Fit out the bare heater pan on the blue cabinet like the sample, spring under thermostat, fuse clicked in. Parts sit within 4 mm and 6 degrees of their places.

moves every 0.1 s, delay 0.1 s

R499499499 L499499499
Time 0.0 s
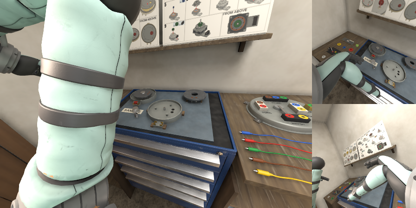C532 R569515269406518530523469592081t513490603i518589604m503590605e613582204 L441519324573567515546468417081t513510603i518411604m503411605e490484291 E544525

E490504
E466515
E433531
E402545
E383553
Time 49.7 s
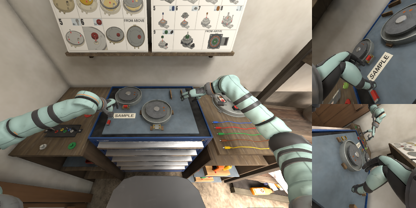C546 R550603357479592534402478499054t513506604i517572605m504572605e613583282 L445609339496600504484503401035t513494605i513428606m505463562e381567273 E500545

L479516492499494514500
L489519495500495512500
L497515498500496510500
L500509499500497507500
hold
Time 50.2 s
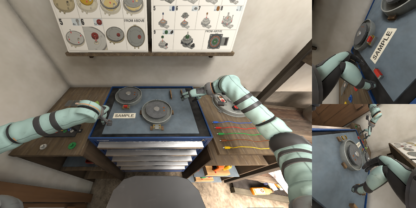C546 R551603357480592534402479499054t513506604i517572605m504572605e613583282 L434617335472596502494500400036t513494605i513428606m505463562e381569272 E500545

hold
hold
hold
hold
L501499499
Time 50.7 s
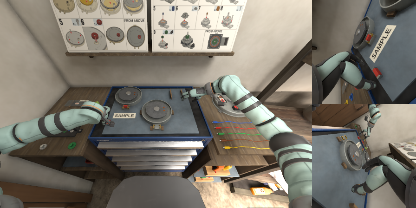C546 R551603357480592534402479499054t513506604i517572605m504572605e613583282 L434618335470595502495500400036t513494605i513428606m505463562e382570273 E500545

R500499500
hold
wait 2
L500505499500501500500t500495500i500504500
L500511500500502500500
L500513499i500504500
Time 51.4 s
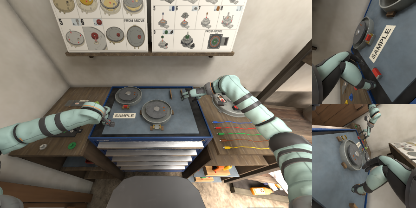C546 R551603358480592534402479499054t513506604i517572605m504572605e613583282 L435619335470595502494500400034t513493605i513429606m505463562e382571273 E500545

L500513499t500496500i500504500
L500511499i500505500
L500508499t500496500i500505500
Lt500496500i500505500
L500500499t500496500i500506500
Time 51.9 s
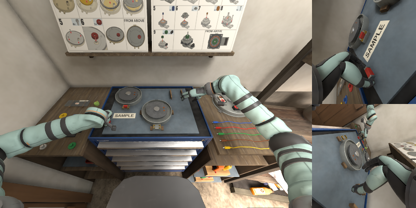C546 R551603358480592534402479499054t513506604i517572605m504572605e613583282 L434626335470595502493500400025t513487605i513436606m505463562e383575272 E500545

Lt500496500i500506500
Lt500496499i500505499
Lt500487497i501512497m500500498
Lt501479495i502520494m500500497
Lt502477494i503522493
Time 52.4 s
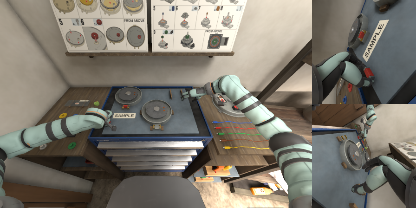C546 R551603358480592534402479499054t513506604i517572605m504572605e613583282 L434626335470595502493500400019t513484604i513440605m505463561e383575272 E500545

Lt502476493i503524492m500500497
L500497499t502476493
L500489499m500500497
L501479499
L505471498500503499500
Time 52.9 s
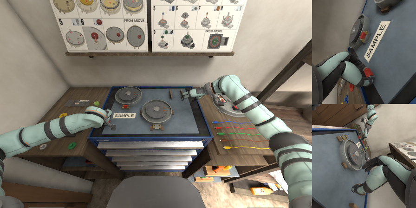C546 R551603358480592534402479499054t513506604i517572605m504572605e613583282 L435623335470595502493500400018t513483604i512441605m505463557e383574272 E500545

L509468497499506498500m500500498
L517476497498511498500
L525487496498516497500
L530494495498518496500m500499498
L533497495498518495500
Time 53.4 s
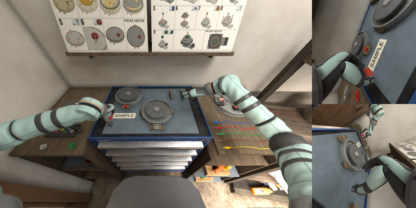C546 R551603358480592534402479499054t513506604i517572605m504572605e613583282 L444612334475597505473498404018t513483604i512441605m505463555e382568274 E500545

L535499495498517495500
L535499495498517496500
L535499495498518496500
L534500495498518495500
L534500494498518495500
